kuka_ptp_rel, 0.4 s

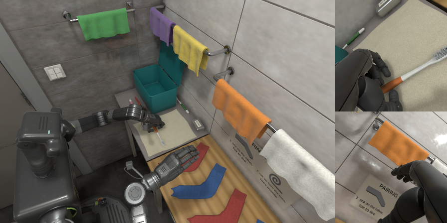R joints 89 60 -59 138 -163 70 -108, 532 -172 1092, 81 14 -57, 56 8 82, 96, tips 15 -12 123, 21 106 124, 4 106 125, -13 107 122, -28 104 102. L joints 61 34 -37 111 35 -99 42, 558 186 843, 0 1 -100, -100 0 0, 15, tips 17 -26 106, 17 -68 108, 6 -43 74, -10 -40 66, -22 -39 59. Torso joints 172. Base. Camera 310 -476 1755, 30 61 -73, 90 -44 0

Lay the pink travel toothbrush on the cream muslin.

R: PTP_REL {A1 0.02, A2 -0.02, A3 0.00, A4 0.02, A5 0.00, A6 0.05, A7 -0.01}
L: PTP_REL {A1 1.80, A2 1.10, A3 2.50, A4 1.57, A5 2.83, A6 -3.03, A7 -0.03}
L: GRIP(15.3)
